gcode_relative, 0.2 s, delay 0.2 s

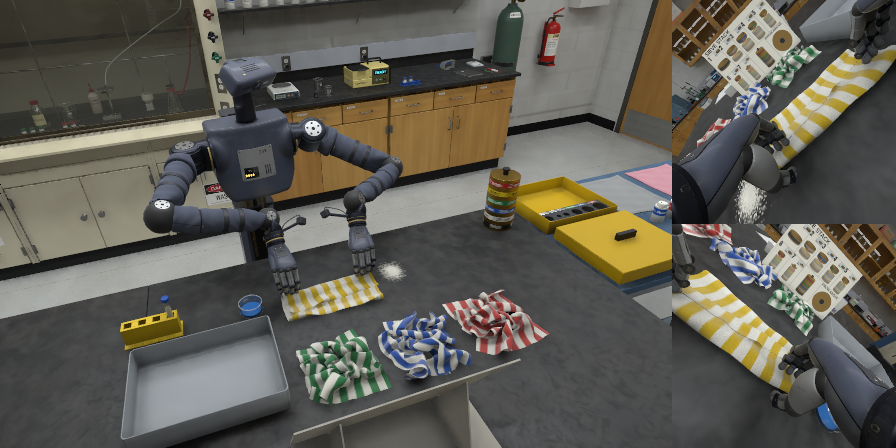R 517 -31 34, 15 0 -99, 99 0 15, 35, tips 15 22 124, 21 72 125, 4 72 125, -13 72 122, -27 74 109. L 529 189 33, 14 -4 -99, -94 29 -15, 34, tips 15 -22 124, 21 -72 125, 4 -71 125, -13 -72 122, -28 -74 109. Base. Camera 1549 -281 899, -79 31 -52, 40 92 -5

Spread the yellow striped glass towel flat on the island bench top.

T1 G91 G1 X0.1 Y0.3 Z-4.8 A0.0 B0.0 C0.0 S34.2
T2 G91 G1 X0.1 Y0.1 Z-4.9 A-0.1 B-0.2 C0.1 S34.6
